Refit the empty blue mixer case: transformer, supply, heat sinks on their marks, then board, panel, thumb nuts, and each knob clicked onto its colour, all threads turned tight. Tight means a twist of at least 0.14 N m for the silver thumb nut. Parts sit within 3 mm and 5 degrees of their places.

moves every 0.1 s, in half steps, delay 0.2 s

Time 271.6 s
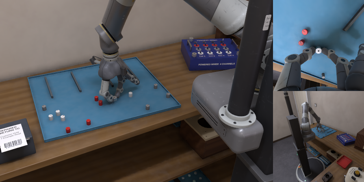C533 R483676520503600504558495581018t500479676i530625657m500520678r470621661e518533463

Rt500512495i500493506m500483492r500496503
Ri500492506m500484493r500494505
Rt500513495i500492506m500483493r500495504
Ri500492506r500497502
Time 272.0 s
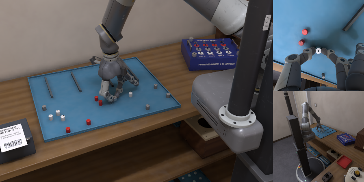C533 R483676520503600504558495581015t500479676i530619662m500518677r470614666e518533463

Ri500492505r500497502
Ri500492505
R500496500i500492505r500497502
R503474501i500492505
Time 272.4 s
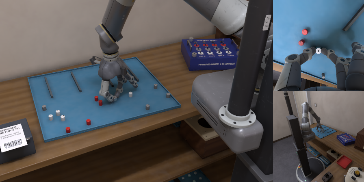C533 R483676520503600504558495581015t500480676i530609669m500518677r470609669e518533463

R509450506500498500500i500492504
R527432522500490500500
R550426541500482500500
R574444563500474500500i500496501
